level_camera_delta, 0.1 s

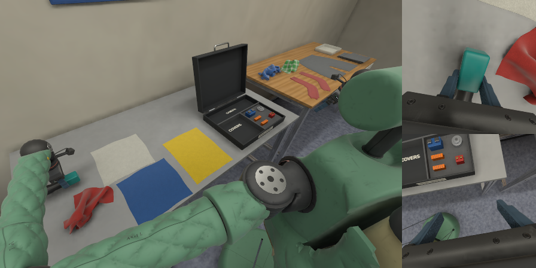R 681 538 817, -29 91 31, 73 0 68, 110. L -583 731 433, 0 100 0, 64 0 -77, 40. Base. Camera 772, 3 69 72, 100 -4 0

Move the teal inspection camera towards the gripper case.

R501500500500500500500 L509463502500500500492
